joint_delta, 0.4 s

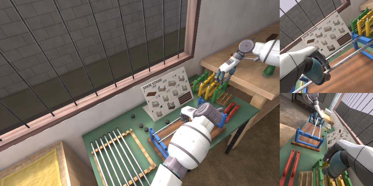R joints 53 61 -41 86 101 -71 -62, 659 -421 205, -1 1 -100, 31 95 1, 19, tips 22 38 153, 34 77 155, 9 78 155. L joints 51 31 -66 120 12 -91 69, 568 1 147, 3 1 -100, -100 2 -3, 12, tips 21 -41 153, 34 -73 155, 9 -73 155. Torso joints 541. Base. Camera 211 444 918, 68 -30 -67, -51 -85 -13

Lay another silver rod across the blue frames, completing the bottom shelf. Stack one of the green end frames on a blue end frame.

R510478494480417593670499t500500499i500500500m500500500 L526526522534549489478514t500505500i500494500m500494499 T501 B500500500
